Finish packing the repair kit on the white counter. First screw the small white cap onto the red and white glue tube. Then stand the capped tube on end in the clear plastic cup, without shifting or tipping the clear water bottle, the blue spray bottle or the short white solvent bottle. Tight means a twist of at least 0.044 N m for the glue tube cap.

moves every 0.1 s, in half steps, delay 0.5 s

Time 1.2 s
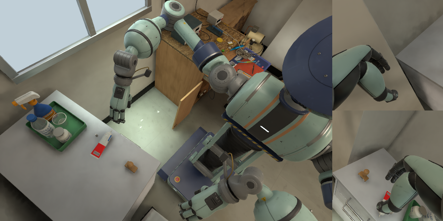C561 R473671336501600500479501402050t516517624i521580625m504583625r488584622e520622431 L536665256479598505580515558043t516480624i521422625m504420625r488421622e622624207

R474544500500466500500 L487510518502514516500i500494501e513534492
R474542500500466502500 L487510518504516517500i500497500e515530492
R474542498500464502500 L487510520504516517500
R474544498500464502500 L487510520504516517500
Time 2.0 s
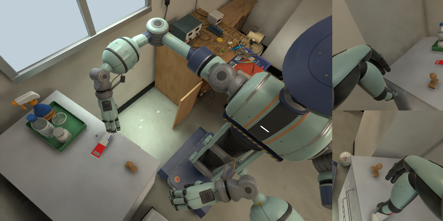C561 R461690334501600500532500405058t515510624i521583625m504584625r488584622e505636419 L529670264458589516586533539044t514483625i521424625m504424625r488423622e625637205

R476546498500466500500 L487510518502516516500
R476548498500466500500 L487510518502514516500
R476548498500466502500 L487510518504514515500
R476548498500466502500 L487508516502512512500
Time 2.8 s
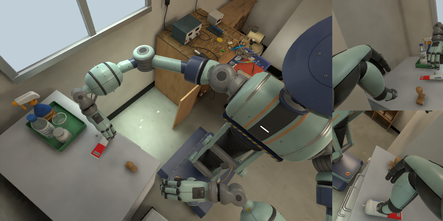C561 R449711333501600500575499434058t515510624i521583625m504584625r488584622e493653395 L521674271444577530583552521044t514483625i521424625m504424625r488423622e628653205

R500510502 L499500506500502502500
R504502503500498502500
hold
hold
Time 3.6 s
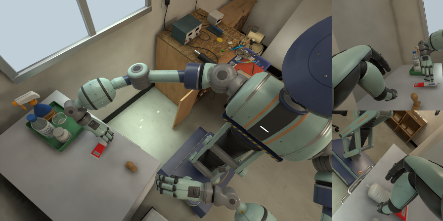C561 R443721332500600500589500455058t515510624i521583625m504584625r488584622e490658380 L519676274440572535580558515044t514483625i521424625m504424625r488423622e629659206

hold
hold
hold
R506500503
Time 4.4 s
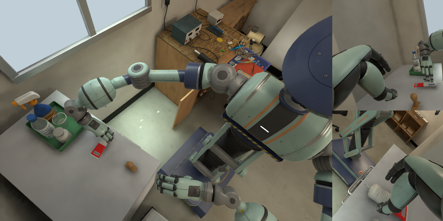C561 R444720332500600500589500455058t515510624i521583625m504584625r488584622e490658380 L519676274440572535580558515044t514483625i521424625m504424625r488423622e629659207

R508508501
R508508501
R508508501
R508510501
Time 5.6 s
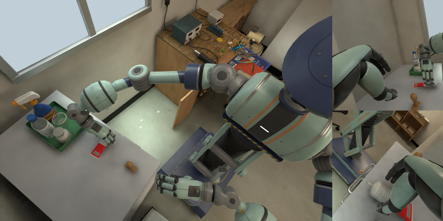C561 R444727331500600500590500456058t515510624i521583625m504584625r488584622e491661379 L519676274440572535580558515044t514483625i521424625m504424625r488423622e629659207

R506508503
R506508503
R508508503
R508508503
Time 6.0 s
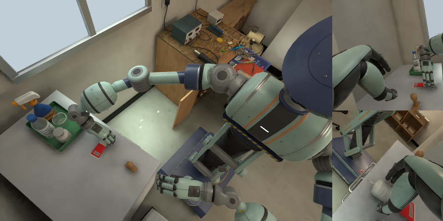C561 R444729331500600500590500455058t515510624i521583625m504584625r488584622e491661378 L519676274441572535580558515044t514483625i521424625m504424625r488423622e629659207

R508508503
R508498503 L504498503
hold
hold
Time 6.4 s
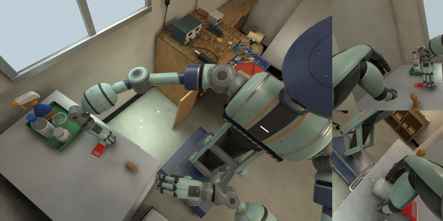C561 R444731331500600500590500455058t515510624i521583625m504584625r488584622e491662376 L519676274440572535580558515044t514483625i521424625m504424625r488423622e629659207

hold
hold
hold
R506494503t500502500i500499500m500499500r500499500
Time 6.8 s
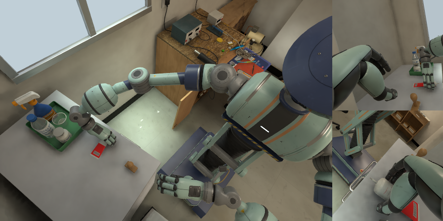C561 R445732331500600500590500455058t515510624i521583625m504583625r488584622e491662376 L519676274440572535580558515044t514483625i521424625m504424625r488423622e629659206

R506490503t500506500i500495500m500495500r500495500
R506490503
Rt500505500i500495500m500495500r500495500
Rt500504500i500495500m500495500r500495500
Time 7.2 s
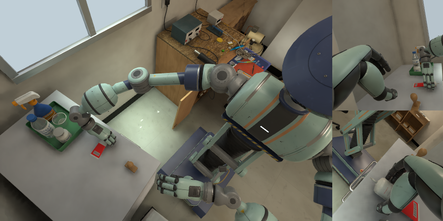C561 R445732331500600500590500455058t515510624i521583625m504583625r488584622e491662376 L519676274440572535580558515044t514483625i521424625m504424625r488423622e629659206

Rt500504500i500495500m500495500r500495500
Ri500495500m500495500r500495500
Rt500504500i500495500m500495500r500495500
Rt500504500i500495500m500495500r500495500
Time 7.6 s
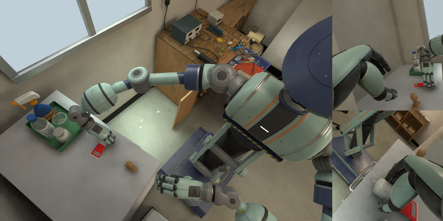C561 R444731331500600500590500455048t515516624i521578625m504579625r488579622e491662377 L519676274440572535580558515044t514483625i521424625m504424625r488423622e629659206

Rt500499500i500495500m500501500r500495500
Rt500503500i500499500m500499500r500495500
Rt501511498i500496499m500498499r500499500
Rt501519496i500494498m500495498r500498499
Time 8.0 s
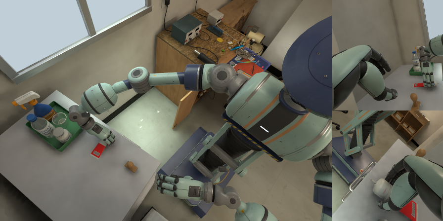C561 R444731331500600500590500455039t515519624i521572625m504573625r488573622e491662377 L519676274441572535580558515044t514483625i521424625m504424625r488423622e629659206

Rt501519496i500492498r500497499
Ri500490498m500494499
Rr500497499
hold
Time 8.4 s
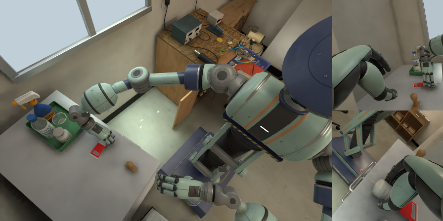C561 R444731331500600500590500455037t515519625i521570626m504572625r487570622e491662377 L519676274440572535580558515044t514483625i521424625m504424625r488423622e629659206

hold
R508482501 L497500506500502502500
R508466501 L495504509499504504500
R506446503 L492506515499506508500
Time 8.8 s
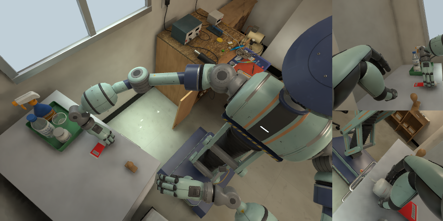C561 R444731331500600500590500455035t516521624i521570625m504571625r487570622e491662377 L519676274441572535580558515044t514483625i521424625m504424625r488423622e629659206

R506428503 L487508518501506510500
R510414501 L483510522500508512500
R520414499499502496500t499518496r501499500 L478512523498510514500
R537424495498504490500 L476514527500512516500
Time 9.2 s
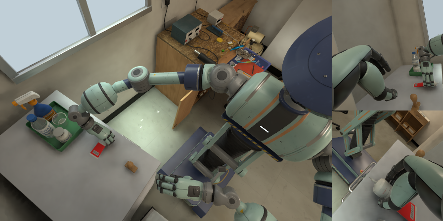C561 R444727331500600500590500455035t516521624i521570625m504571625r487570621e491660378 L518676275440572536579559514044t514483625i521424625m504424625r488423622e629660207

R556440492494506483500 L473516530500514516500
R574456489493508479500e502496512 L471516532499514518500
R585466484491508476500e506498517 L471514532499514518500
R591468483492510474500 L471516530499514518500
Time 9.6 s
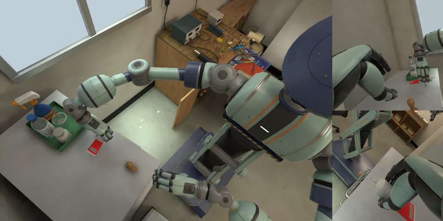C561 R446711331501600500589499455035t516521624i521570625m504571626r487570621e490655384 L514678279436566539574566509044t514483625i521424625m504424625r488423622e627668210

R593470484490510472500 L472516528499512518500
R593472484490510470500 L476516527500512516500
R591472483492510473500 L478512525500510514500
R581474484491510476500 L483508520500508512500
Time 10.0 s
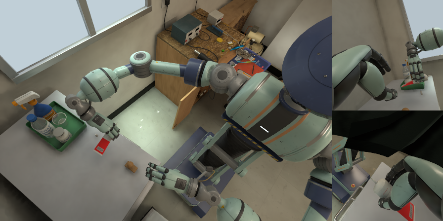C561 R461700327515599495586485451035t515521624i521570625m504571626r488570622e493651393 L507681286433558546566575501044t514483625i521424625m504424625r488423622e623678217

R569478488493508479500 L487506516501508510500
R552486492494506483500 L490506513499506506500
R535490495496504489500 L493502509499502504500
L497500506
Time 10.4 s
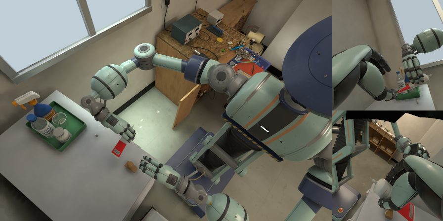C561 R481694323533593488577466446035t515521624i521570625m504571626r488570622e496650403 L501685291431550553556583495044t514483625i521424625m504424625r488423622e619688227

R508498503 L501500504
hold
hold
R502498502
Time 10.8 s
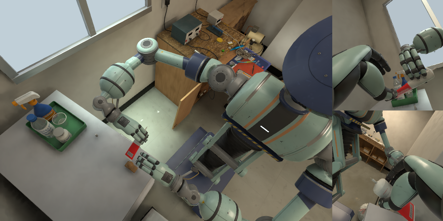C561 R493690320543588482569455444035t515521624i521570625m504571626r488570622e499648407 L498686294431546555551585492044t514483625i521424625m504424625r488423622e617691231

hold
L497502506502500500500
L490512513505498497500
L480524523507498493500
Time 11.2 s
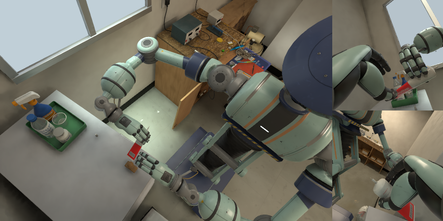C561 R493690320544588482569454444035t515521624i521570625m504571626r488570622e499648408 L498686294431546555551586493044t514483625i521424625m504424625r488423622e617692232

L471530530509496491500
L467530531507496493500
L469526530
L476518525
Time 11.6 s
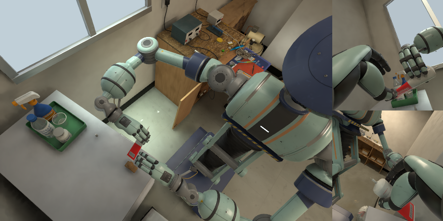C561 R493690320544588482569454444035t515521624i521570625m504571626r488570622e499648408 L497687295431546556552585494044t514483625i521424625m504424625r488423622e617693234

Rt501517497m500494498r500498500 L483512520
L490506513
hold
hold
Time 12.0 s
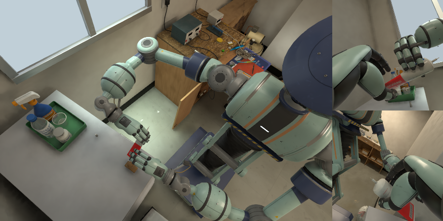C561 R493690320544588482569454444035t515521624i521570625m504571626r488570622e499648408 L490694301432546557556583500044t514483625i521424625m504424625r488423622e611697243

hold
hold
hold
hold
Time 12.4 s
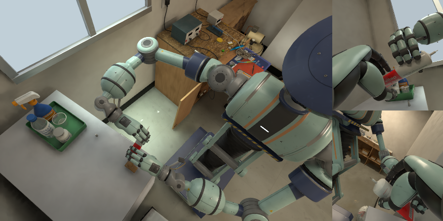C561 R493690320544588482569454444035t515521624i521570625m504571626r488570622e499648408 L487696304432546557556583500044t514483625i521424625m504424625r488423622e609697247

L504496501
hold
hold
hold
Lt501495500i500504500m500503500r500504500
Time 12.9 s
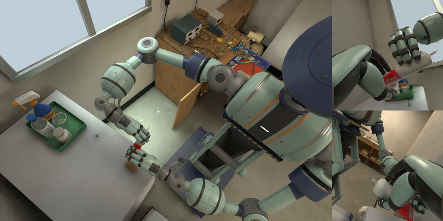C561 R493690320544588482569454444035t515521624i521570625m504571626r488570622e499648408 L487696304432546557556583500044t514483625i521424625m504424625r488423622e609697247

Lt501494500i500505500m500505500r500505500
Lt500494500i500505500r500505500
Lt500495500i500505500m500505500r500505500
Lt500495500i500505500m500505500r500505500
Lt500496500i500505500r500505500
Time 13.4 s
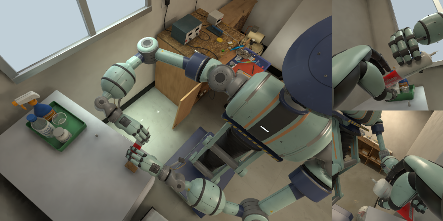C561 R493690320544588482569454444035t515521624i521570625m504571626r488570622e499648408 L487696304432546557556583499043t515482625i521425625m504424625r488423622e609697246

Lt500495500i500505500m500505500r500505500
Lt500495500i500505500m500505500r500505500
Lt500495500i500505500r500505500
Lt500495500i500505500m500505500r500505500
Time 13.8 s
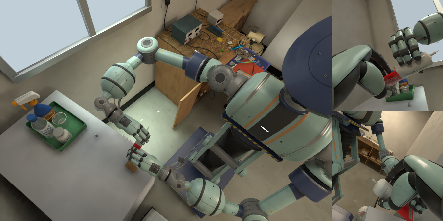C561 R493690320544588482569454444035t515521624i521570625m504571626r488570622e499648408 L487696304432546557556583500029t515475625i521431625m504431625r488430622e609697246

Lt500495500i500505500m500505500r500505500
Lt500495500i500505500m500505500r500505500
Lt500495500i500502500m500505500r500505500
Lt500500499i500501499m500505500r500505500
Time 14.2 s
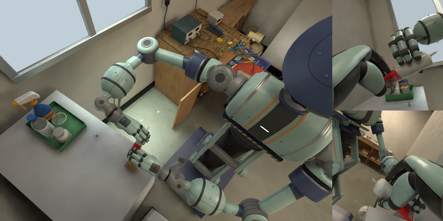C561 R493690320544588482569454444035t515521624i521570625m504571626r488570622e499648408 L487696304432546557556583500017t515469625i521437625m504436625r488437622e609697246

Lt500500499m500505500r500505500
Lt500491497i500506498m500501499r500504500
Rt500517496i499490498m501493498 Lt501483495i500509497m500501498
Lt502478493i499511497m500501498
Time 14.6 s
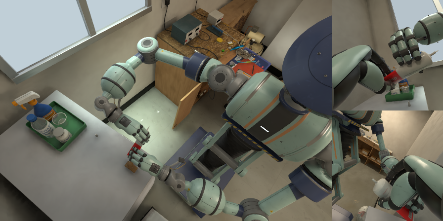C561 R493690320544588482569454444035t516521625i521570625m504571626r488570622e499648408 L487696304432546557556583500009t515466625i521441626m504442625r488443622e609697246

Lm500503498r500504498
L502498502r501505498
Lt502481493
Li500511496
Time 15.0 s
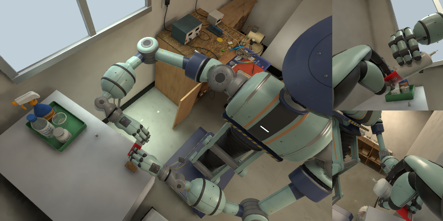C561 R493690320544588482569454444035t516521624i521570625m504571626r488570622e499648408 L487696304432546557556583499007t515465625i521442625m504444625r487447622e609697246

hold
Rt500509499i500495499m500497499
Rt499500500i500499500m500499500r500499500
Rt500499500i500501500m500501500r500501500
hold
Rt500500499i500502500m500502500r500502500
Rm500502500r500502500
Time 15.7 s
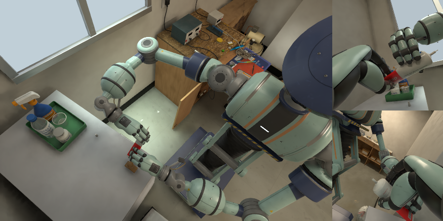C561 R493690320544588482569454444035t516520625i521570626m505571626r488569622e499648408 L487696304432546557556583499006t515465625i522442626m504444624r488447622e609697246

Rt500496500i500505500m500505500r500506500
Rt500492500i500509500m500508500r500510500
Rt500489500i500511500m500509500r500512500
Rt500494500
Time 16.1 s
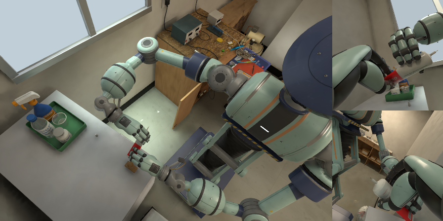C561 R493690320544588482569454444039t516518625i521571626m505572626r488570622e499648408 L487696304432546557556583499006t515465625i522442626m504444624r488447622e609697246

Rt500499500
hold
R499492504
R493480507 Li499512496m500502500
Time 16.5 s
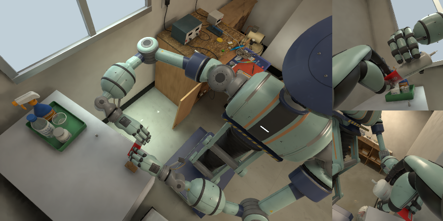C561 R493690320544588482569454444054t515511624i521580626m504580626r488580622e499648408 L487696304432546557556583499006t515465625i522442626m504444624r488447622e609697246

R484464510
R476448515
R467442517502504500500
R455446520504512503500
R449460519505518505500
